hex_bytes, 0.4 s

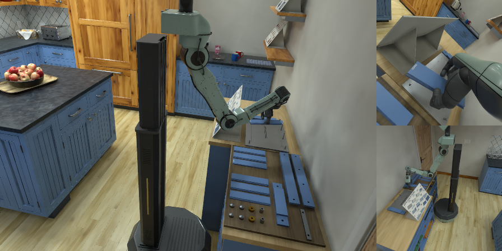R 526 734 1445, -1 100 -5, -2 5 100, 26, tips 22 25 129, 22 86 130, 8 54 76, -13 52 67. Base. Camera 912, 3 48 88, 100 -6 0

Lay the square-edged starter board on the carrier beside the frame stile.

61ABEA60A8037F3731E99800800800800800800800800800800800800800800800
